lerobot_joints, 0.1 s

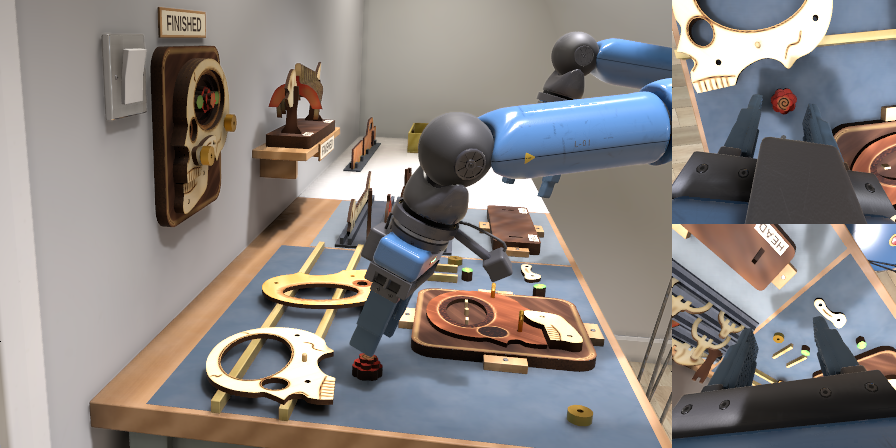R joints -13 -26 124 0 -82 -41, 325 -158 136, 26 6 -96, -79 58 -17, 62. L joints 22 8 76 13 -68 -41, 525 345 55, 33 -9 -94, -27 -96 0, 48. Torso joints 845. Camera 454 1082 371, 15 -95 -25, -99 -17 3
{"right_j1.pos": -13.2, "right_j2.pos": -26.2, "right_j3.pos": 123.5, "right_j4.pos": 0.0, "right_j5.pos": -82.1, "right_j6.pos": -41.4, "right_grip.pos": 66, "left_j1.pos": 22.1, "left_j2.pos": 8.3, "left_j3.pos": 75.6, "left_j4.pos": 13.1, "left_j5.pos": -68.2, "left_j6.pos": -40.8, "left_grip.pos": 51, "t1.pos": 845.0}

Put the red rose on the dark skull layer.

{"right_j1.pos": -13.2, "right_j2.pos": -26.1, "right_j3.pos": 123.5, "right_j4.pos": -0.1, "right_j5.pos": -82.2, "right_j6.pos": -41.5, "right_grip.pos": 66, "left_j1.pos": 21.6, "left_j2.pos": 9.6, "left_j3.pos": 71.1, "left_j4.pos": 13.3, "left_j5.pos": -65.0, "left_j6.pos": -41.0, "left_grip.pos": 51, "t1.pos": 845.0}
